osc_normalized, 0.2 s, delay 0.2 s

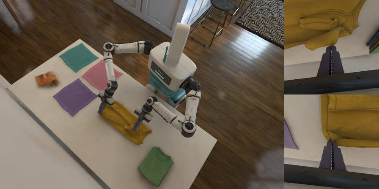R 621 -122 853, 60 12 -79, -19 98 0, 3. L 509 163 894, 69 16 -71, -22 98 1, 3. Base. Camera 788 415 2128, -36 -31 -88, -76 64 9

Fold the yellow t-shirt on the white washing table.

[-0.042, -0.012, -0.030, 0.012, -0.088, -0.004, 0.96, -0.088, -0.012, -0.083, 0.006, -0.035, 0.010, 0.97, 0.000, 0.000, 0.000]
